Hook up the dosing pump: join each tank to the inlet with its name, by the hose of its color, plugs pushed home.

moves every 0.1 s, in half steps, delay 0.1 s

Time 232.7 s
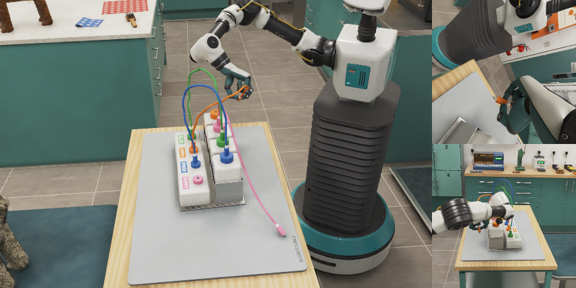C535 R517683582505587450598505520001t518535606i519558607m507544563r490542556l478542551e529627664

R471458486465510494500
R470460484463510495500
R472462485463510495500
R471466483461510495500
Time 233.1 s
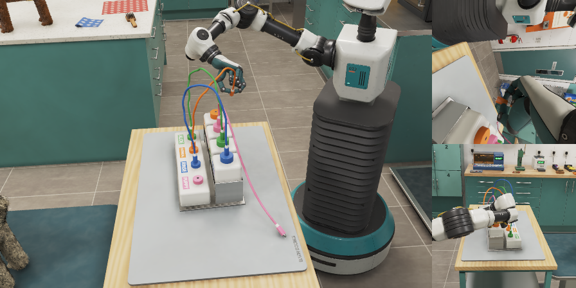C535 R511674578505570429599505511001t518535606i519558607m507544563r490542556l478542551e527632671

R471470483463508495500
R471472480462508497500
R471476477462510497500
R473484476462510497500
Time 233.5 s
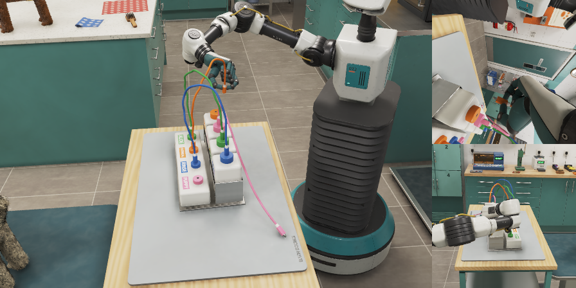C535 R504668573502548413600503504001t518535606i519558607m507544563r490542556l478542551e525638675

R473492470465510497500
R475506463466510498500
R479520457472508499500
R489532458483506499500
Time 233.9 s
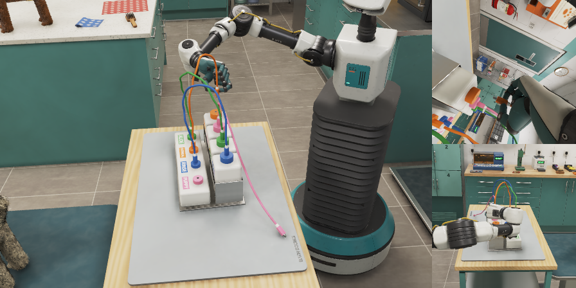C535 R497667566496525403600500496001t518535606i519558607m507544563r490542556l478542551e523642674

R499534466
R502520482
hold
hold
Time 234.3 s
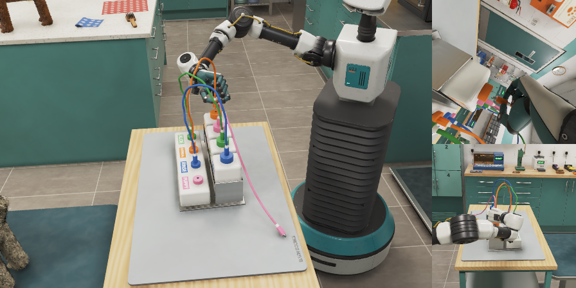C535 R496673560495521402600500495001t518535606i519558607m507544563r490542556l478542551e523641667

hold
hold
hold
R504500502506500497500
R507504502510500496500
